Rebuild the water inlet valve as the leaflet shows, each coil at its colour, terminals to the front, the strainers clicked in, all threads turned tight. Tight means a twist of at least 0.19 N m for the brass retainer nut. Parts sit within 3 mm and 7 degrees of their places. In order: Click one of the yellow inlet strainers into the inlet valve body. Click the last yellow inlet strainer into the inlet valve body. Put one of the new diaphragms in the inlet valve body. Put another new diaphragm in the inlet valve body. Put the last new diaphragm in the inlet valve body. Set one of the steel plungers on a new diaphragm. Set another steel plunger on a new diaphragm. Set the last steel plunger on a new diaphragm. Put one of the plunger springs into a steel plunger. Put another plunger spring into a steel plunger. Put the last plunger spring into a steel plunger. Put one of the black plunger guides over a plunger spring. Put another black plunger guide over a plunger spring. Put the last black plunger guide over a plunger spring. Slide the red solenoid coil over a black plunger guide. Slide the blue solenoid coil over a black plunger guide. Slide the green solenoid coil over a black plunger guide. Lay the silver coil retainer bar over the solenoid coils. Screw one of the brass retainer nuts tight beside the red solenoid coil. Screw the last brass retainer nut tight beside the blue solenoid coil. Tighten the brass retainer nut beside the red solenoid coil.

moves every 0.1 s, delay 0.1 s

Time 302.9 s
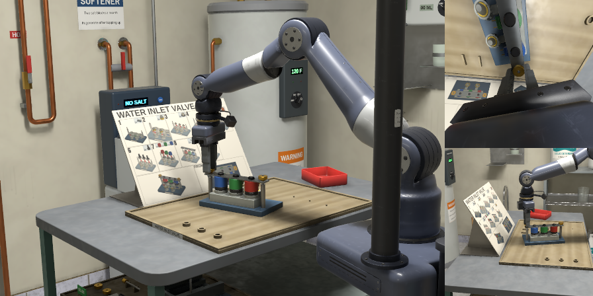C511 R490606673500600499453499412024e549514621

R502498500500500500510
R502498500500500500508
hold
hold
R501499499500495500500
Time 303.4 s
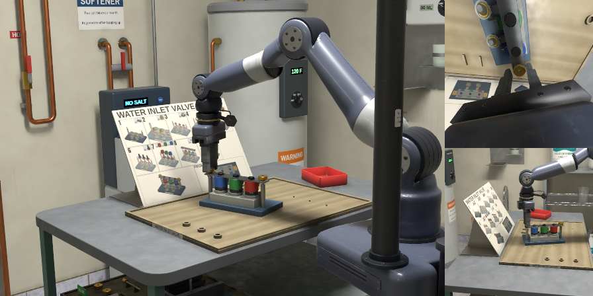C511 R491605673500600499453500412032e549514621

R501499499500475500500
R501499499500454500500
R501499499500444500500
R501499500500442500500
R502499500500442500500
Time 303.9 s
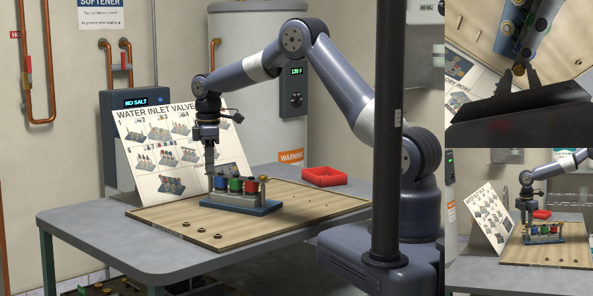C511 R490605673501600499531499405032e549514621

R502500499500442500500
R502499499500442501500
R501499500500441501500
R501499500500441500500
R501499500500442500500
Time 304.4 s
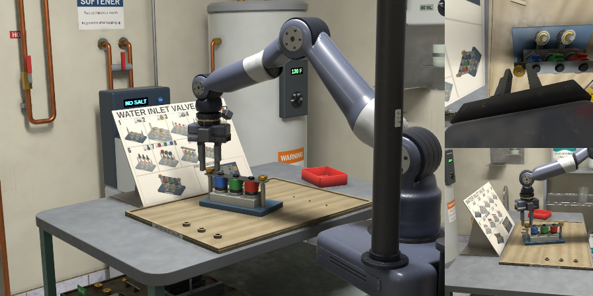C511 R491606673500600499599500486032e549514621

R501499499500442500500
R502499499500443500500
R501499499500442500500
R501499500500442500500
R501499500500442500500
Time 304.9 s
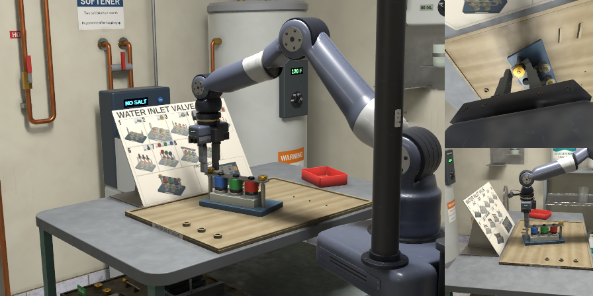C511 R490606673500600499556500583032e549514621

R502499500500442500500
R502499499500442500500
R502499499500442500500
R501499499501442500500
R501499500500442500500
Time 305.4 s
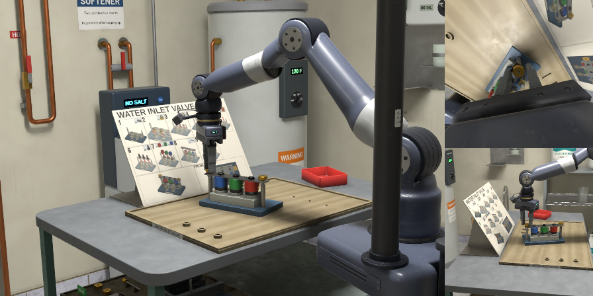C511 R491606673501600500452501588032e549514621

R501499500500441500500
R501500500500441500500
R502499499500442500500
R502499499500442500500
R501499500500442501500
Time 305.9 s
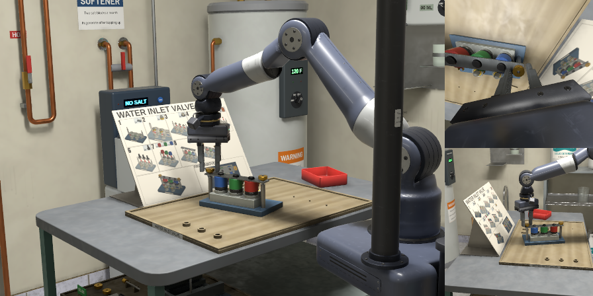C511 R491606673501600499400501497032e549514621

R501499500500445501500
R501499500500467500500
R501499499500489500500
hold
hold
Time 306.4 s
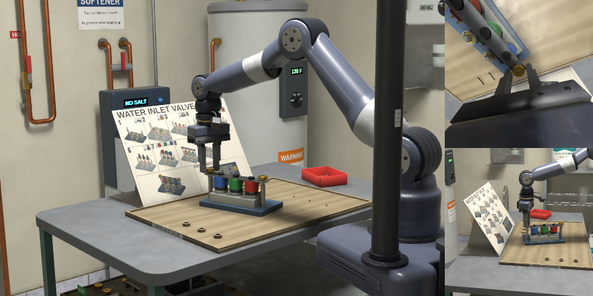C511 R490606673501600499415500447032e549514621

R502499500500500500486
hold
hold
hold
R501499500500504500500
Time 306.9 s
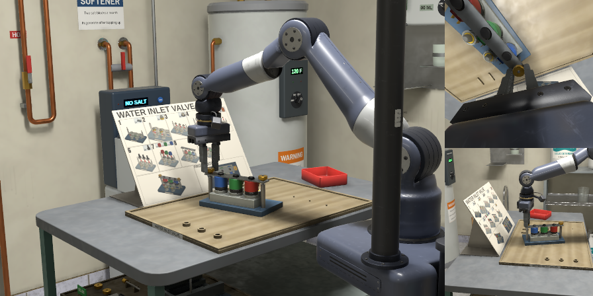C511 R491606673501600499415500447024e549514621

R501499500500523500493
R501499500501543500504
R501499500501552500500
R501499500500553500500
R501499500500553500500
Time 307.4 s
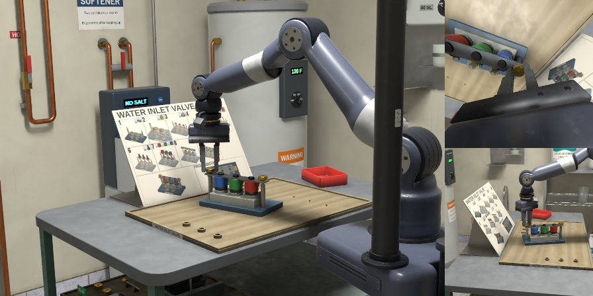C511 R491606673501600499402501519024e549514621

R501499500500554500500
R501499500500554500500
R501499500500554500500
R501499500500554500500
R500499500500553500500
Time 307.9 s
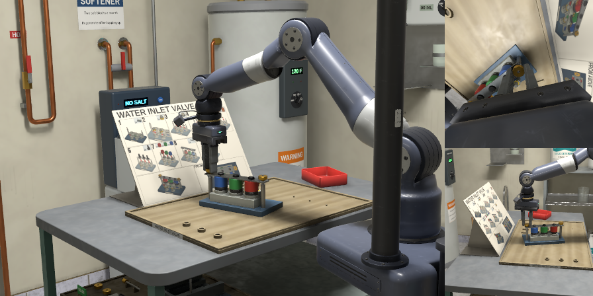C511 R491606673501600499465501594024e549514621

R500499500501555500500
R500499500501554501500
R500498500500554501500
R500498500500554501500
R500498501500554501500
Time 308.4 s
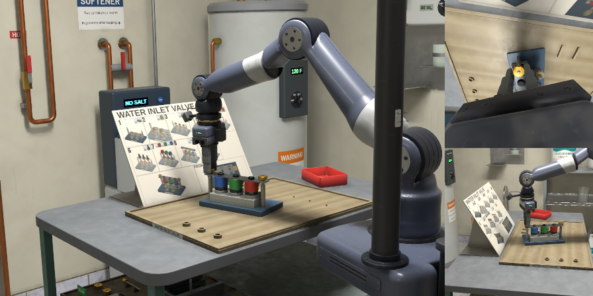C511 R491606673501600499562500578024e549514621

R501498501500554500500
R501498501501554500500
R501498501501554500500
R501498501501554501500
R501498501501554501500
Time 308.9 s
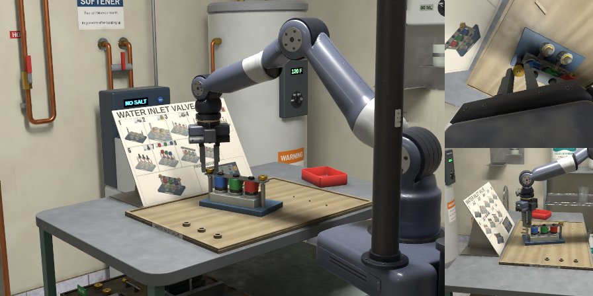C511 R491606673501600499599499487024e549514621

R501498501500554500500
R501498501500554500500
R501498501501554500500
R501498501501554500500
R501498501501554501500
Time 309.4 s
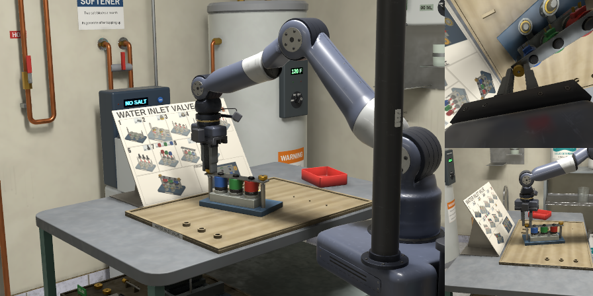C511 R491606673501600499540499408024e548514621

R502498500501554501500
R502498500500554500500
R502498500500550500500
R502498500500531500500
R502498500500511500500
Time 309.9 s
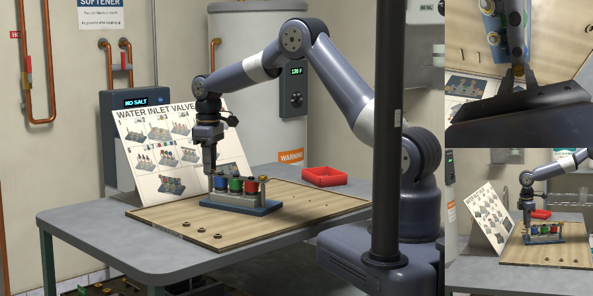C511 R491606673500600499455500411024e549514621

hold
hold
R501498500500500500510
R501498500500500500508
hold
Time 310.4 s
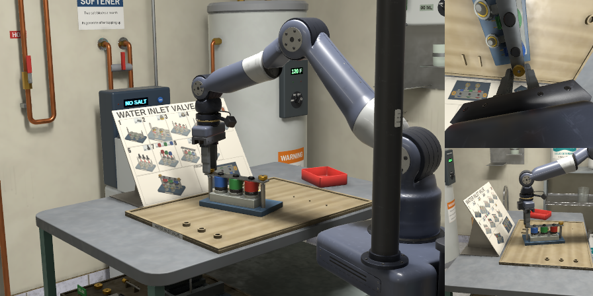C511 R490606673500600499453500412032e549514621

hold
R502499499500496500500
R502499499500477500500
R501499499500457500500
R501500500500448500500
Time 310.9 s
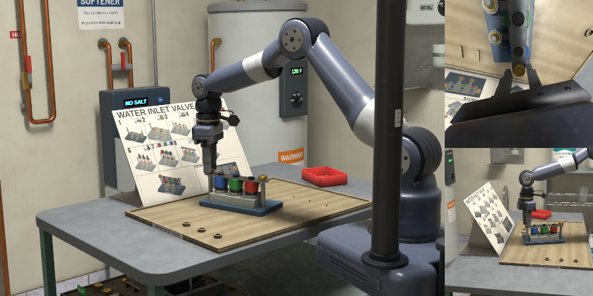C511 R491606673501600499485499401032e549514621

R501500500500446500500
R502499500500446500500
R502499499500446500500
R501499499500445501500
R501499499500445501500
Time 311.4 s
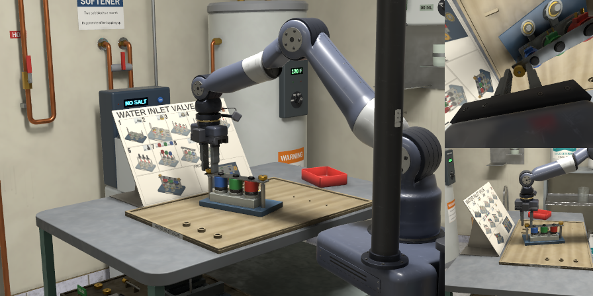C511 R490606673500600500578499437032e549514621

R502499500500446500500
R502499500500446500500
R501499500500446500500
R501499499500447500500
R501499499500446500500
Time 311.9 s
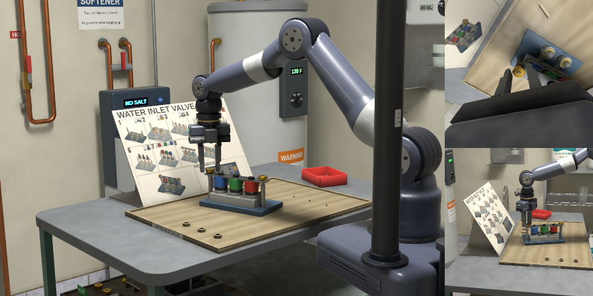C511 R491606673500600499594500534032e549514621

R501499499500446500500
R501499500500447500500
R502499500500446500500
R502499500500446500500
R501499499501445500500
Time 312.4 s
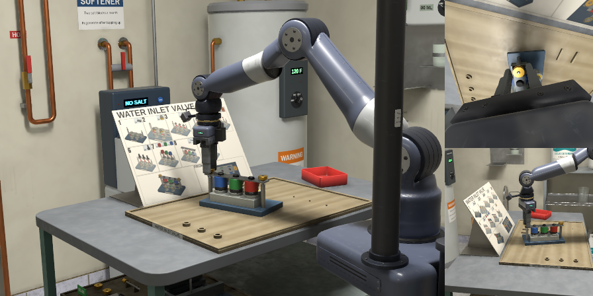C511 R491606673501600499519501598032e549514622

R501499499501445500500
R501499499500446500500
R502499500500446500500
R502499500500450500500
R501499500500469500500
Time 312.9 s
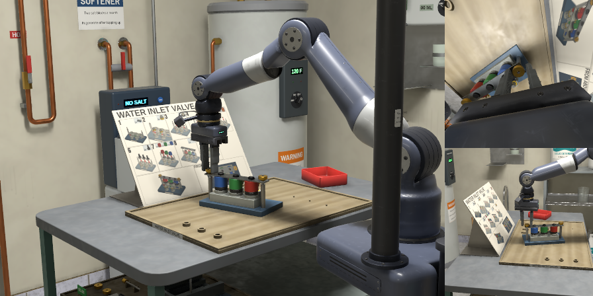C511 R491606673501600500427501568032e549514621

hold
hold
hold
R502499499500500500468
hold
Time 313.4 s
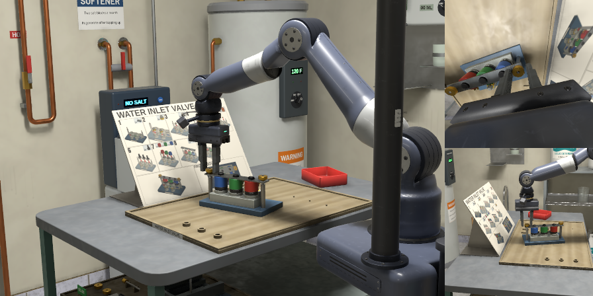C511 R491606673501600499421501561027e549514621

hold
hold
R501499500500511501500
R501499500500529501500
R501499500500541500500
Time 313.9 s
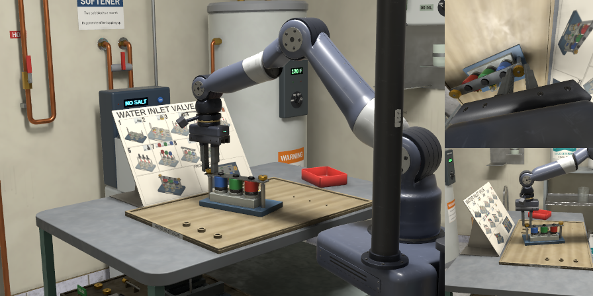C511 R491606673500600499435501576024e549514621

R501499500500545500500
R501499500500546500500
R501499500500546500500
R501499500500546500500
R501499500500546500500
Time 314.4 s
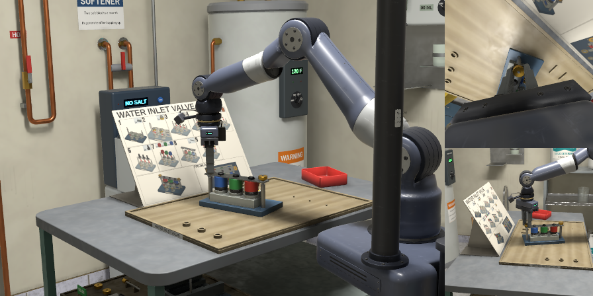C511 R491606673501600499516501599024e549514621

R501499500500544500500
R501499500500539500500
R501498500501532500500
R501498500501526500500
R501498501500522501500
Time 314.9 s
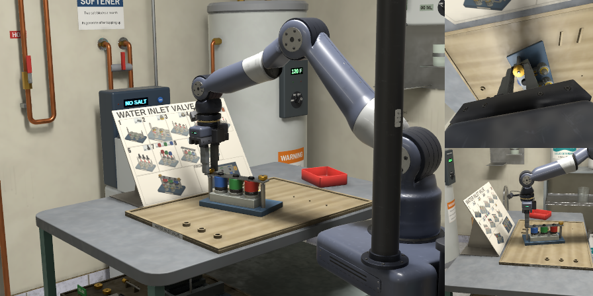C511 R491606673501600499575500567024e549514621

R501498501500520501500
R501498501501520500500
R501499500501520500500
R501498500500520500500
R501498500500521500500
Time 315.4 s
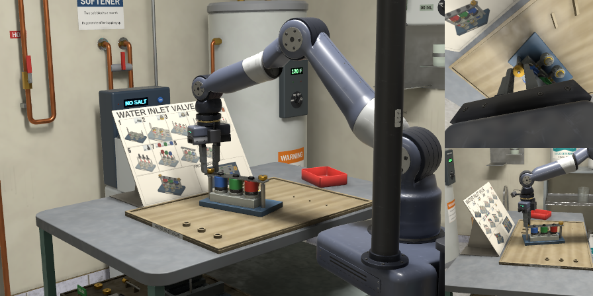C511 R491606673501600499594500533024e549514621

R501498500500521500500
R501498500501520500500
R501498500501520500500
R501498500500521501500
R501498500500518501500
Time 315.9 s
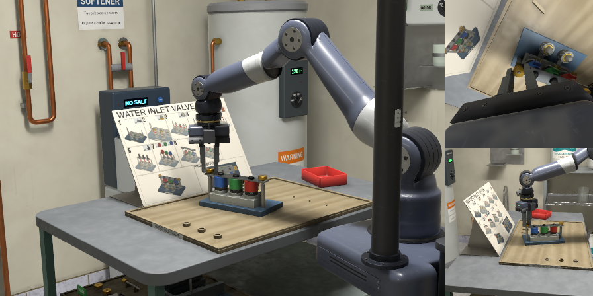C511 R491606673501600499600499495024e549514621

R501498500500512500500
R501498500500508500500
R501498500500508500500
R501498500500508500500
R501499499500500500500
